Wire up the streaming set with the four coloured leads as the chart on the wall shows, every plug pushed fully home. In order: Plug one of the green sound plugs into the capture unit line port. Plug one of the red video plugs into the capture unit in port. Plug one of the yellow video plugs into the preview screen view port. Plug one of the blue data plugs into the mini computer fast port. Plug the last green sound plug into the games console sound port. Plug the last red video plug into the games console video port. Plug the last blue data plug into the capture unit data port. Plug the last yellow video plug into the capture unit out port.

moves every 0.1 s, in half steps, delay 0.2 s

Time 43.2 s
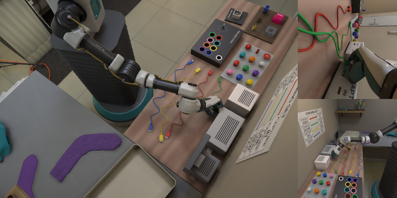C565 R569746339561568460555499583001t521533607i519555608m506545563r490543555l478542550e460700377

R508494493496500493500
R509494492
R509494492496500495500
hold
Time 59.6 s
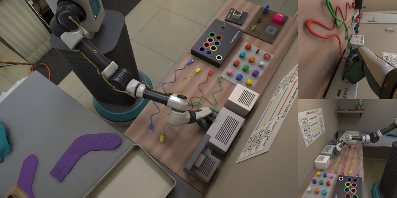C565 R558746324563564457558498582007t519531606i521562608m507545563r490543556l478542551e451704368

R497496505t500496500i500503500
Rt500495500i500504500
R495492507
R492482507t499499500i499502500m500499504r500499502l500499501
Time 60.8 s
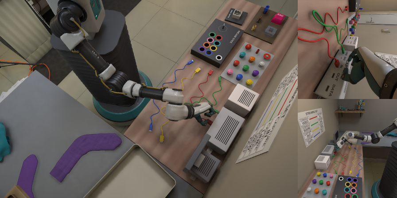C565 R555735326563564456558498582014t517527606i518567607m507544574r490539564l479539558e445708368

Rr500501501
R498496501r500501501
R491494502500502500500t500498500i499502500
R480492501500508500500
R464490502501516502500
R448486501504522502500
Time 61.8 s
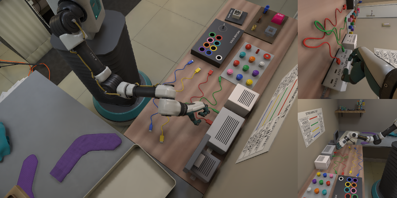C565 R544733326554566448571498570017t517525606i517569607m507544574r490540566l479539560e431717368

R429490485507540502500
R432492483505540503500
R435496480505540503500
R436500479505540503500
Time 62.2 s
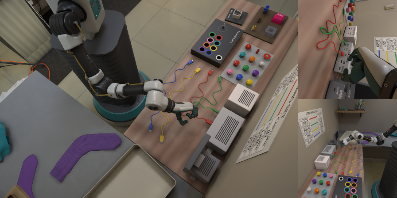C565 R528731323538569439587496549017t517525606i517569607m507544574r490540566l479539560e420721368

R435506477507542505500
R435514477507540505500
R433524478505540503500
R433534478505540503500
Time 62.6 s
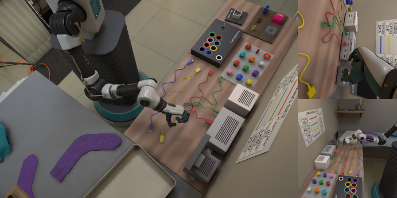C565 R515732318518573434597497524017t517525606i517569607m507544574r490540566l479539560e413723368

R436538482505538503500
R442542485504534505500
R453536488503528503500
R466528495503520503500
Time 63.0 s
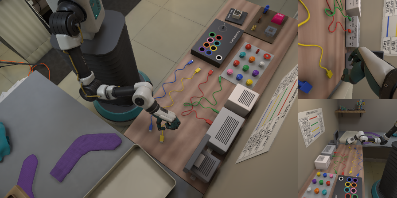C565 R504739314502575434600498501017t517525606i517569607m507544574r490540566l479539560e407724369

R479516497501512502500
hold
hold
hold
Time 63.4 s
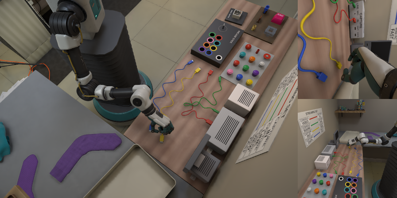C565 R495745312491577436599500486017t517525606i517569607m507544574r490540566l479539560e403725370

R502506496
R504518489500502500500
R504526486500504500500
R504528486
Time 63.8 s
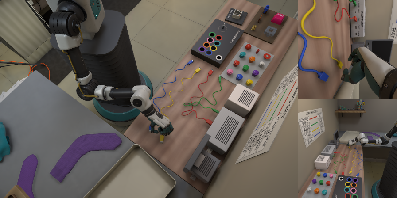C565 R496747311490577436599500485017t517525606i517569607m507544574r490540566l479539560e404725370

R502526490
R500524494500502500500
R499522498
R500518500
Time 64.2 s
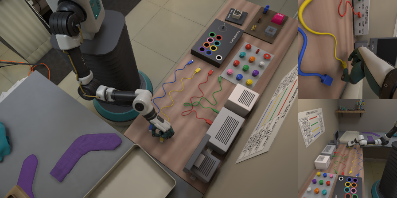C565 R496753308489577437599500483017t517525606i517569607m507544574r490540566l479539560e405725371

R498510501
R498502501
Rt500499500
Rt501505500i501496500
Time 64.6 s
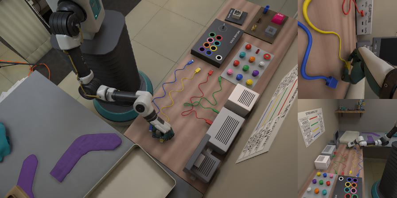C565 R496755308489577437599500483017t517525606i517569607m507544574r490540566l479539560e405725372

hold
Rt501504501i501496501
Ri500496501
Rt500501500i500495500
Rt500502500i500495500
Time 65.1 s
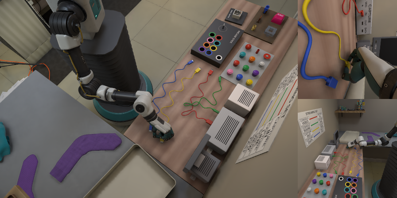C565 R496755308489577437599500483011t517529606i518566607m507544574r490540566l479539560e405725372

Rt501503500i501495500
Rt500500499i500498499
Rt501503498i501496498m500500498r500500498l500500498
Rt501507497i501493496m500500497r500500497l501500497
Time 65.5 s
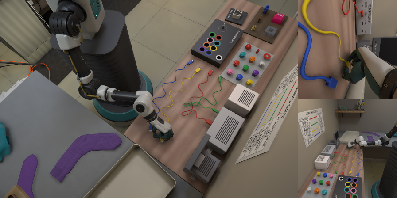C565 R496755308489577437599500483008t517530607i518562608m507544574r490540566l479539560e405725372

Rt501508497i501492496m500500497r500500497
Rt501508497i502491496m500500497r500500497l501501497
Rt501508497i502490496m500500497r500500497
Rm500500497r500500497l500500498
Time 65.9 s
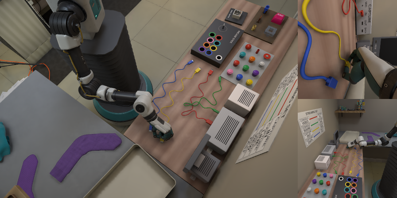C565 R496755308489577437599500483007t518531606i518562607m507544571r490540563l479539557e405725372

Rm500500497r500500497l500500498
hold
R498492501t501513494i502486493m500500497r500501497l500501498
R498476501t501515493i503484491m500500497l500501498
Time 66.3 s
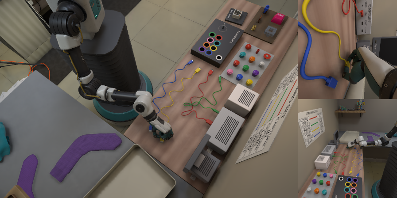C565 R496755308489577437599500483007t518531606i518562608m507544567r490540559l479540554e405725372

R501452502500496500500i503484491
R507432502500490500500t500510495i502489494m500501498r500501499l500501498
R516418500500480500500t500507497i501491496
R526412499500468500500r499501499
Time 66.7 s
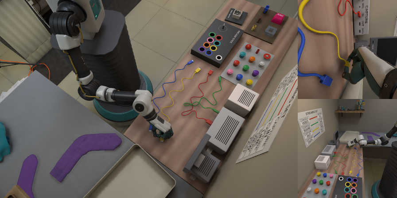C565 R497748308491577437599500486007t518531606i520562608m507544563r490541557l478541552e405724369

R534418497500460500500r499501499
R537432497500458500500t501508497i502490495r500501499
R537450497502456499500t501510496i502489494
R537466497502456499500t501512495i502487493r500501500
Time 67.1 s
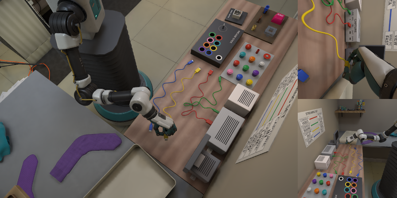C565 R504734307506577436600500510007t518531606i518562609m507545563r490542556l478542550e405717358

R536476495502456499500t501513493i502486491
R537482497502458499500t501515492i502484490
R537480494502458499500t502517491i503483489
R539480496501456502500
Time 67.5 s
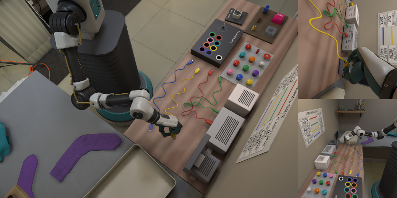C565 R511729306524577441593500538007t518532606i521562608m507545563r490543556l478542550e406710350

R537476494501456502500
R539474496501456502500t503516492
R534470494502458499500
R531470496502462499500
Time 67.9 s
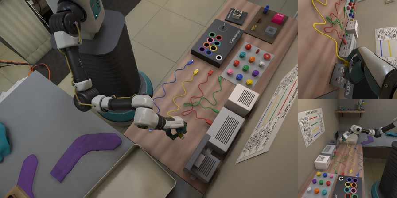C565 R519726305537578450580500560007t517532606i520562608m507545563r490543556l478542550e412706347

R524472497502470499500t502515492i502484490
R518478500500478500500t501511495i500488493r500500499
R510484502500486500500t501507497i502491496m500500499
hold
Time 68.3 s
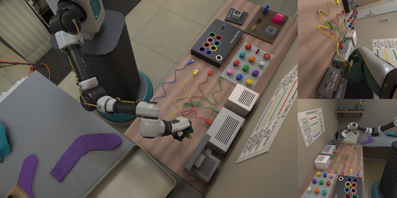C565 R526721304549578461563499578007t519531607i518562608m507545563r490543556l478542550e424699345

Rt500508496
hold
hold
hold
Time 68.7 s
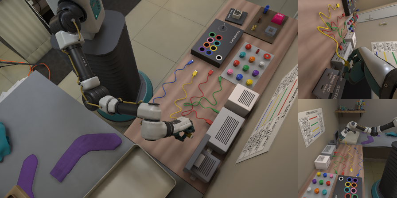C565 R526720304550578463561499580007t519531607i518561608m507545562r490543555l478542550e425698345

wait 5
R504508499501498502500
R512520492
R519532489501498504500
R521532484501498504500
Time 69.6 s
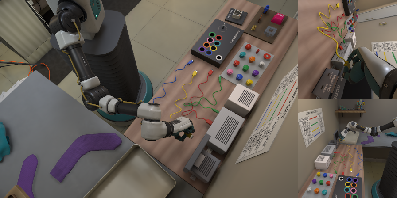C565 R527721304550579463560499580007t519531607i518562608m507545562r490543555l478542550e428698346

R521526487
R516514488498498501500
R509504495
Rt499507497i501491495m500500501
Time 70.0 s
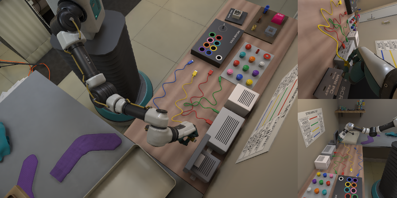C565 R531727301549580465559499581007t519531607i518562608m507545562r490543555l478542550e435696348

hold
hold
hold
hold
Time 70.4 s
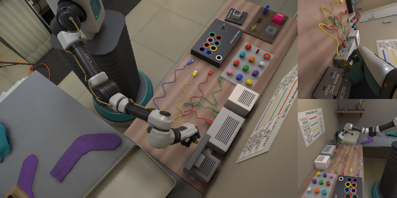C565 R532729300549580465559500581007t518531607i518562608m507545563r490543555l478542550e437695348

hold
R495496504
hold
R497496503
hold
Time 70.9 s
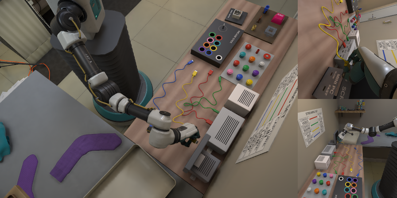C565 R532729300548580465559500581007t518531607i518561608m507545563r490543555l478542550e437695348

hold
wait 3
R503496500
R507496496
R510496496
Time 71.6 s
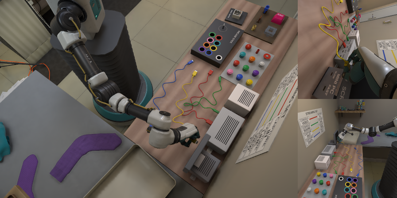C565 R532729300549580464559500581007t518531607i518561608m507545563r490543555l478542550e437695348

R507496496499500498500
R504496499496500495500
R503496497495500494500
Rt499508496i502490494
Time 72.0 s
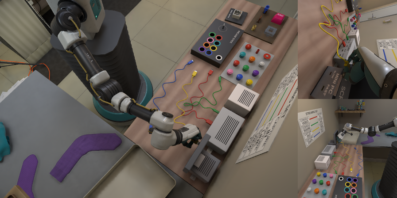C565 R534729299549579464559500581007t518531607i518561608m507545563r490543555l478542550e440694349

Rt499510495i502489493
Rt500512495i503487493
Rt500513494i503485492
Rt500515493i503484491
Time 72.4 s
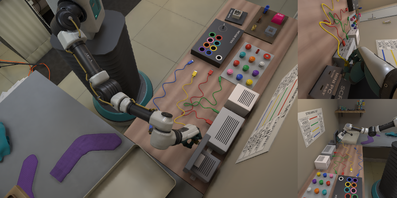C565 R534729298551578463559500581007t518531607i518562608m507545563r490543555l478542550e440694349

Rt500517491i503483489
hold
hold
R502496499499500496500
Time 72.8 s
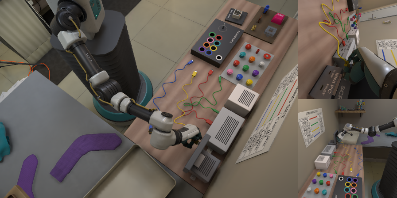C565 R534729298551578463559500581007t518531607i518562608m507545563r490543555l478542550e440694349

R503496497
R503496497496500495500
R505494496496500495500
R505494496496500495500
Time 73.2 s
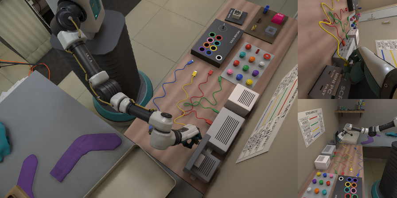C565 R535729298552576462558500581007t518531606i518562608m507545563r490543555l478542550e439694349

R506494495496500495500
R508494493496500495500
R508494493496500495500
R508496493498500494500
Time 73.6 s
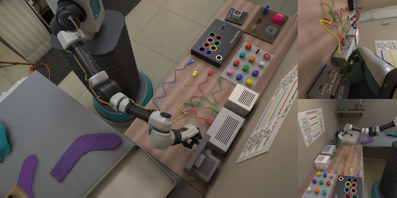C565 R535729298555574461558500581007t519531606i518562608m507545563r490543555l478542550e439695349

R506496495496500495500
R506496495496500495500
R506496495496500495500
R508496493496500495500
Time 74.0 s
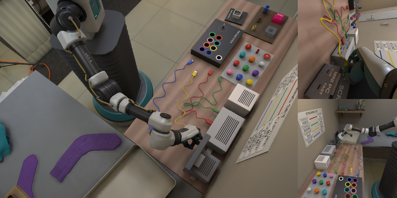C565 R536729297557572460558500582007t519531606i518562608m507545563r490543555l478542550e438695349

R508494493496500495500
R509494492496500495500
R509494492498500494500
R511494491496500493500
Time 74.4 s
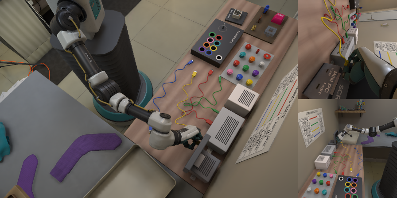C565 R536729297559570459557500582008t519531606i518562608m507545563r490543555l478542550e438695349

Rt500517492i503483491
R512494489496502495500
R512496489496500495500
R509498492497500497500
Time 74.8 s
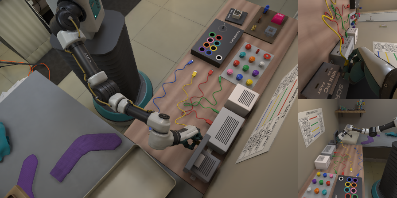C565 R537728296561567458557500582007t520531606i522562608m507545563r490543555l478542550e437696349

hold
hold
R505498496t499510496i498489495
R502496499t500501500i500499500
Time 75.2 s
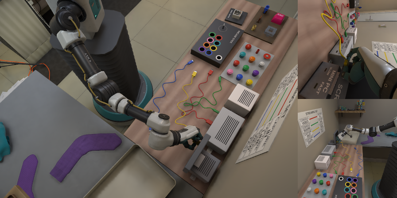C565 R537728296562566458557499582007t521531606i523562608m507545563r490543555l478542550e437696349

R500496503t501498500i501502500
R497494505t500495501i501504500
hold
R495492507t499498500i500502500
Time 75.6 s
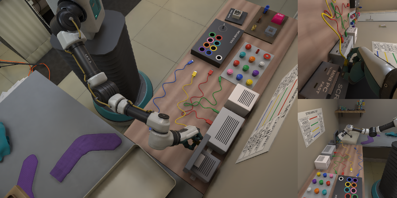C565 R537728296562566457557500582011t521529606i523564608m507545563r490543555l478542550e436697348

R494482508t499500499i498502500m500499505r500498504l501498502
R489470509t498500499i497501500m500499506r500499504l500498505
R488458511t498500500i496501500m500500506r500498507l501497505
R487452509m500500506r500499504l500499505
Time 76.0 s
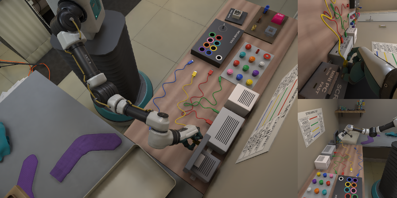C565 R536726297562566457557500582014t519527606i521567608m507544567r490541558l479540553e434697348

R489452509i498500500m500500505
R491460508t499500500r500500502l500501503
R495474507i499500500m500500502r500500502l501500502
Rr500500502
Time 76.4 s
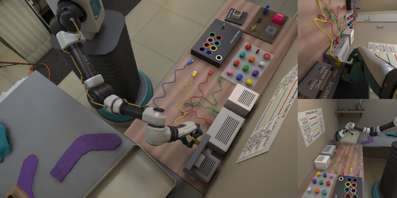C565 R535718298562566457557500582014t518527606i518567608m507544573r490540563l478539558e431697346

Rr500500502l500500501
hold
hold
R490502506500506500500t500499500
R479506513501512502500
